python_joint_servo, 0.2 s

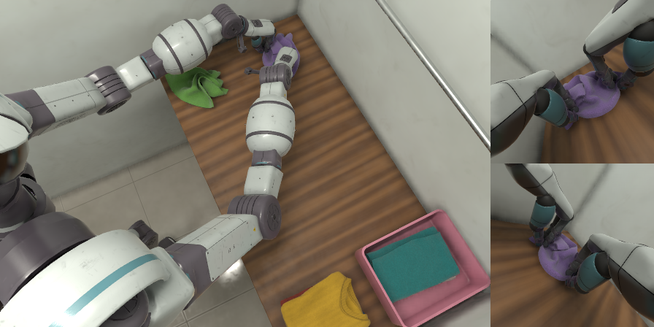R joints 53 6 -45 64 8 -44 29, 868 80 25, 22 7 -97, 93 28 23, 2, tips 21 42 154, 31 63 155, 6 66 155. L joints 50 18 -24 63 33 -47 -7, 894 203 23, 13 -4 -99, -95 30 -13, 0, tips 21 -46 154, 30 -63 155, 5 -59 153. Torso joints 536. Base. Camera 210 -332 1148, 24 22 -94, 68 -73 0
right.servo_j([0.926, 0.101, -0.790, 1.117, 0.144, -0.762, 0.506])
right.gripper.move(0.002)
right.move_thumb(0.021, 0.042, 0.154)
right.move_index(0.031, 0.063, 0.155)
right.move_middle(0.006, 0.066, 0.155)
left.servo_j([0.875, 0.308, -0.422, 1.094, 0.573, -0.827, -0.129])
left.gripper.move(0.000)
left.move_thumb(0.021, -0.046, 0.154)
left.move_index(0.030, -0.063, 0.155)
left.move_middle(0.005, -0.059, 0.153)
torso.move(0.536)
base.move(0.000, 0.000, 0.000)

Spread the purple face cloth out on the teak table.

right.servo_j([0.928, 0.099, -0.790, 1.107, 0.142, -0.754, 0.506])
right.gripper.move(0.000)
right.move_thumb(0.026, 0.077, 0.140)
right.move_index(0.028, 0.040, 0.144)
right.move_middle(0.007, 0.054, 0.149)
left.servo_j([0.877, 0.305, -0.422, 1.082, 0.575, -0.818, -0.134])
left.move_thumb(0.025, -0.082, 0.139)
left.move_index(0.028, -0.039, 0.144)
left.move_middle(0.007, -0.051, 0.149)
